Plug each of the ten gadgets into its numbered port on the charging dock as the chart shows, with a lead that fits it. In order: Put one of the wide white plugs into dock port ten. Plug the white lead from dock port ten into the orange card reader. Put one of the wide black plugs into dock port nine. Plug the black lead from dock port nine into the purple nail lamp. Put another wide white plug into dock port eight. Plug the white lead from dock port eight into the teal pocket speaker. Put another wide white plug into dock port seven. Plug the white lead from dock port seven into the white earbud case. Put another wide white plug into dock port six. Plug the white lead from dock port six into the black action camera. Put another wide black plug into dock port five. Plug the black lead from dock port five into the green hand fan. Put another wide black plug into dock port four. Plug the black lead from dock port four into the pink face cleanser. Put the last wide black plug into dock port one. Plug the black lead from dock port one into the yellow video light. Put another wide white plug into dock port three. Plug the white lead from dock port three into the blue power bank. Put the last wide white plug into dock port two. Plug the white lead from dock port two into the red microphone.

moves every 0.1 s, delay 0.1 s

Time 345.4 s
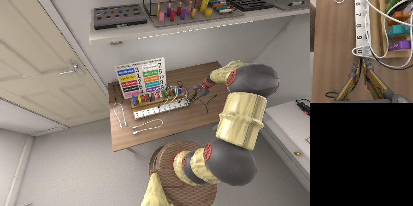C559 R579689368471596492473500596007e569556298

R505495500
R507491501
R507489501
R506488501
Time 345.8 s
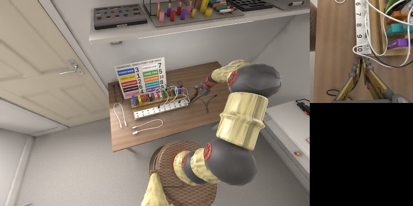C559 R581687368471595492473500596007e569555298

R503490500
hold
hold
hold
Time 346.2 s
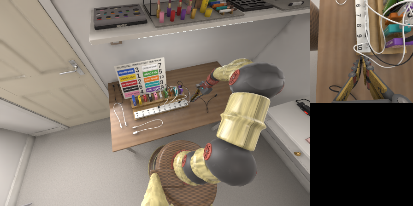C559 R582684369471595492473500596007e570554297

R500498499
hold
R499498499
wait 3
R500494494
